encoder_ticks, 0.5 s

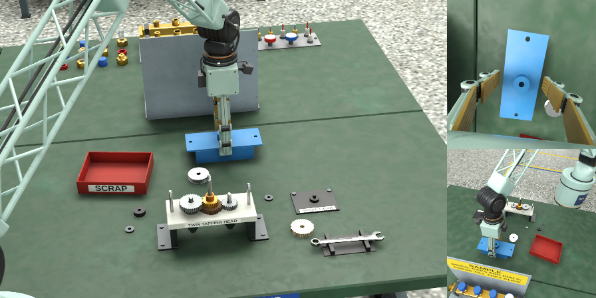R joints 72 56 78 0 46 56, 322 -883 53, 0 0 -100, -79 61 0, 104. Torso joints 156. Base. Camera -879 233 1137, 60 -56 -57, -69 -72 -3
2863,2686,2941,2044,2567,2685,104,156,0,0,2048

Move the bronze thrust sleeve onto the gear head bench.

2867,2627,2966,2045,2598,2681,64,156,0,0,2048
